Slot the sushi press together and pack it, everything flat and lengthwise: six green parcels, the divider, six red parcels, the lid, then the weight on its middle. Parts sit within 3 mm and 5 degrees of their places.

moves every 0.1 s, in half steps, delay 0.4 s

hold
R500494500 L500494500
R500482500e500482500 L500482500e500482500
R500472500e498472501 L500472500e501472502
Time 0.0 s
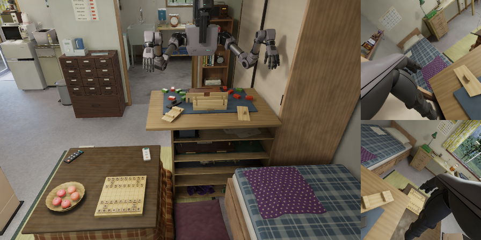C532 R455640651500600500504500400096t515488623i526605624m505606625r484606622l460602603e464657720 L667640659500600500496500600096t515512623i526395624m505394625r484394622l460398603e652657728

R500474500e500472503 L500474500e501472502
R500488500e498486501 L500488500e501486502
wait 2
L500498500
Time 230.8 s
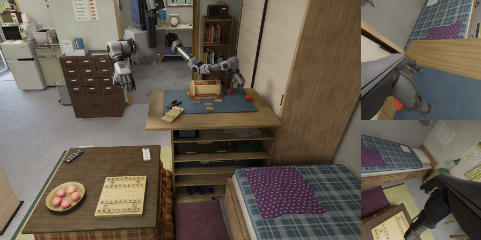C532 R430634558500600500555500417096t515488623i526605624m505606625r484606622l460602603e402651621 L616692662484597516423478560051t515499624i525409626m505457574r489460566l473463559e544663717

hold
hold
L509506511499496498500
L521512522497490497500
L539524540496484495500
L555532556495478494500
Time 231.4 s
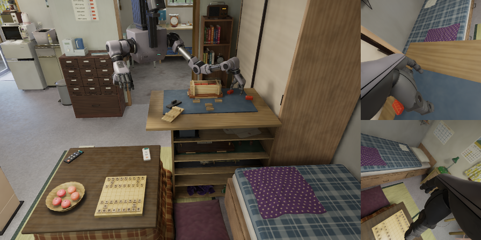C532 R428634559500600500554500416096t515488623i526605624m505606625r484606622l460602603e401651624 L616692660485597516424478561051t515499624i525409626m505457574r489460566l473463559e546664717

L563538565494474492500
L564538564492472491500
L564540564494472490500
L564540566495472491500
L565540568494472490500
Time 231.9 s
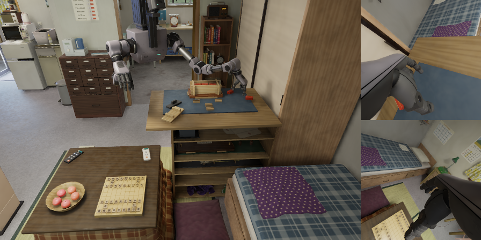C532 R428634559500600500554500416096t515488623i526605624m505606625r484606622l460602603e401651624 L624697668486598512417482553051t515499624i525409626m505457574r489460566l473463559e549666723

L565540568495472488500
L563540565498472488500
L559534557498474488500
L545526543498482491500
L529518528498488494500
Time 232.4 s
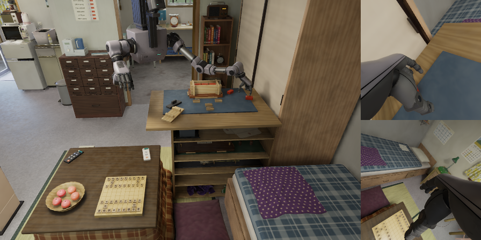C532 R428634559500600500554500416096t515488623i526605624m505606625r484606622l460602603e401651624 L640706683491600504406490533051t515499624i525409626m505457574r489460566l473463559e554668734

L513508512
hold
hold
hold
hold
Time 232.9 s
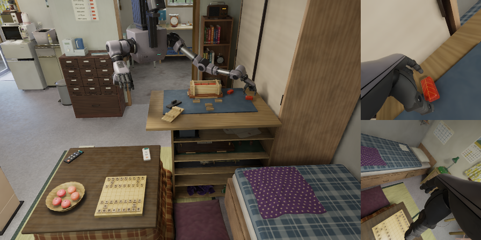C532 R428634559500600500554500416096t515488623i526605624m505606625r484606622l460602603e401651624 L655716699499600500401500511051t515499624i525409626m505457574r489460566l473463559e557664737

L500518497502498499500t500498500
L500534497t500494500i500504500
L499534498501498502500
L500522500t500495500
L502510499t500495500i500504500
Lt500495500
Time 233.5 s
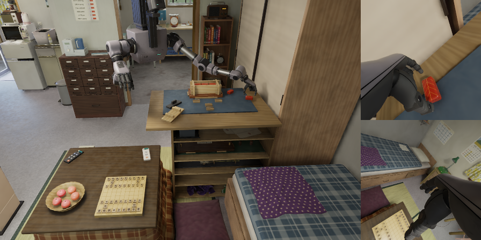C532 R428634560500600500554500416096t515488623i526605624m505606625r484606622l460602603e401651624 L656717699500600500400500510050t515498624i525409626m505457574r489460566l473463559e557664736

Li500504500
Lt500497500i500504500
Lt501500500i500501500
Lt501496500i500504500m500500498r500500498l500500499
Lm500500497r500500497l500500497
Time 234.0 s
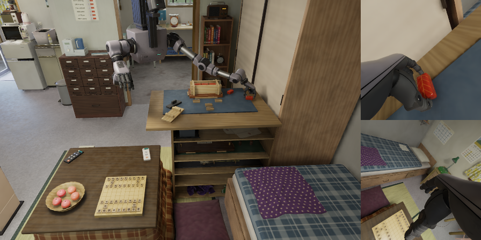C532 R428634559500600500554500416096t515488623i526605624m505606625r484606622l460602603e401651624 L656723699500600500400500509039t515490624i524415626m505457574r489460566l473463559e557662733

Lt500494500i500505500m500500497
Lm500500497r500500497
Lm500500497r500500497l500500498
Li500505500m500500497
Lm500500497r500499498l500499498
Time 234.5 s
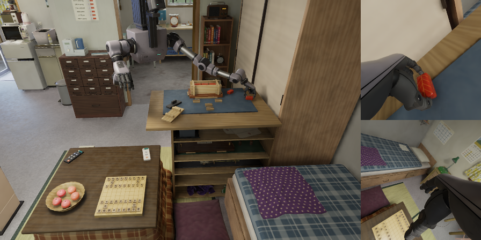C532 R428634559500600500554500416096t515488623i526605624m505606625r484606622l460602603e401651624 L656723699500600500400500509037t515489624i524416626m505456572r489460564l473463557e557662733

L500498500r500499498
L498482501500502500500
L495464504500506500500
L485448507500516500500t500494499i500505499m500499499r500499499l500499499
L472440508500528500500
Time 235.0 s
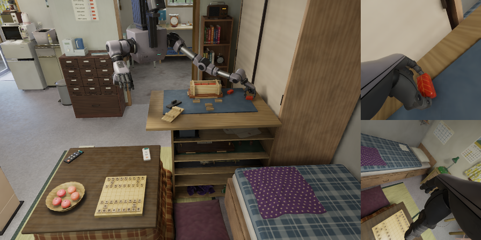C532 R428634559500600500554500416096t515488623i526605624m505606625r484606622l460602603e401651624 L656723699500600500400500509036t515488624i524417626m505456568r489459560l473462554e557662733

L465450508500536500500
L464464510500538500500
L462474511498540501500
L461480510500540503500
L462482511500538503500t501494500i500507500
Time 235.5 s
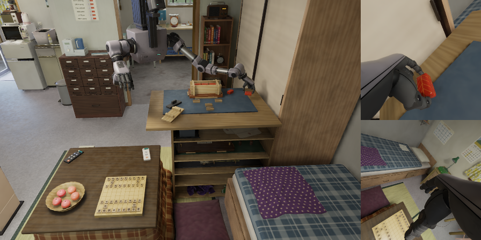C532 R428634559500600500554500416096t515488623i526605624m505606625r484606622l460602603e401651624 L651711700501600501403500524034t514487624i524418625m505456566r488458559l472461553e556669743

L462486511498538501500
L462486511498538501500
L462486511498538501500
L465486511498538501500
L465486511498538501500
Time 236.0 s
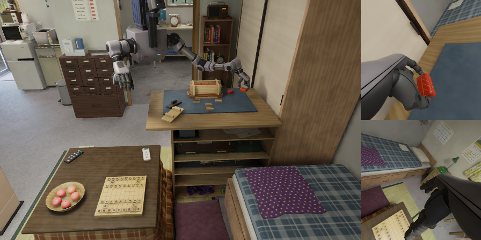C532 R428634559500600500554500416096t515488623i526605624m505606625r484606622l460602603e401651624 L641705703501600501417500556033t514486624i524419626m505455566r488458559l472461553e556672762

L464486510498538501500
L463486513500538500500
L463486513500538500500
L465486511500538503500
L465486511500538503500
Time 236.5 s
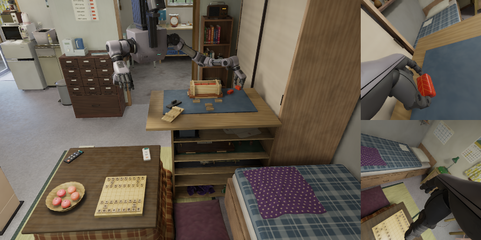C532 R428634559500600500554500416096t515488623i526605624m505606625r484606622l460602603e401651624 L632701705501600500439500580033t514486624i524420626m505455566r488458559l472461553e558668779

L464484510498538501500
L464484510498538501500
L465486511498538501500
L465486511498538501500
L463486513501538502500
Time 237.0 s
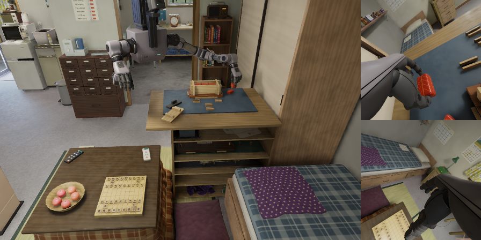C532 R428634559500600500554500416096t515488623i526605624m505606625r484606622l460602603e401651624 L620698709501600501475500597032t515485624i523420626m505455566r488458559l472461553e561658791

L464486510501538502500
L462486511500538500500
L462486511498536501500
L465484511500538503500
L465486511501538502500
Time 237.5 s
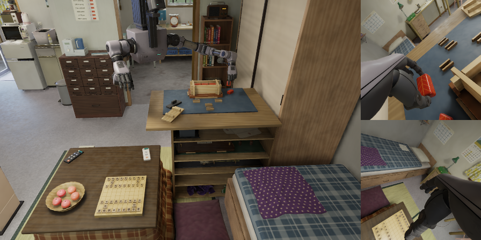C532 R428634559500600500554500416096t515488623i526605624m505606625r484606622l460602603e401651624 L610694712501600500511500599032t515485624i523420626m505455566r488458559l472461553e563647797

L462486511500538500500
L462486511500538500500
L462486511501538502500
L462486511500536503500
L462486511500536503500
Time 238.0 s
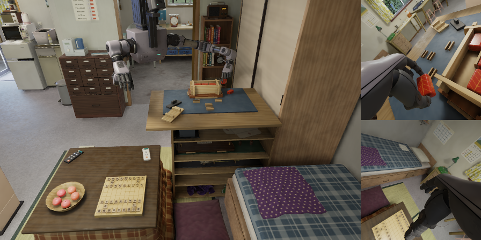C532 R428634559500600500554500416096t515488623i526605624m505606625r484606622l460602603e401651624 L600690714501600500545500589032t515485624i523420626m505455566r488458559l472461553e565641799

L464486510500538500500
L462488508500538500500
L462488511501538502500
L462490511501538502500
L462494511500538500500
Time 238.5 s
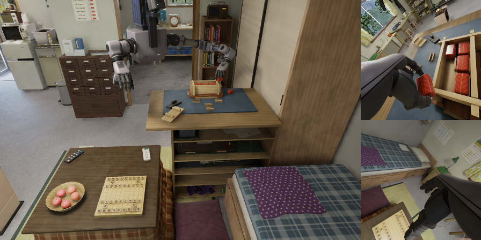C532 R428634559500600500554500416096t515488623i526605624m505606625r484606622l460602603e401651624 L590686717500600499573500568032t515485624i523420626m505455566r488458559l472461553e565639799

L462502511500536500500
L464518510501536502500
L465532508501534502500
L477540507500524500500
L490538503
